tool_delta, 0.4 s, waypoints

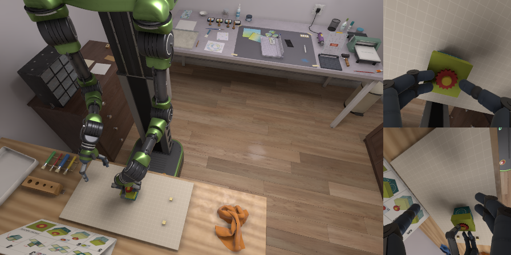R -491 980 440, 7 94 -34, 52 26 82, 101, tips 0 -59 146, 12 59 147, -12 59 147. L -328 1046 371, -7 100 0, -100 -7 -3, 40, tips 0 28 129, 12 -29 131, -12 -30 131. Base. Camera 1940, 0 81 59, 100 0 0

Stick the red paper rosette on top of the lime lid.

R500500500500500500501t500500500i500500500m500500500 L497473454500512506506t500505500i500497499m500499499 B500500500
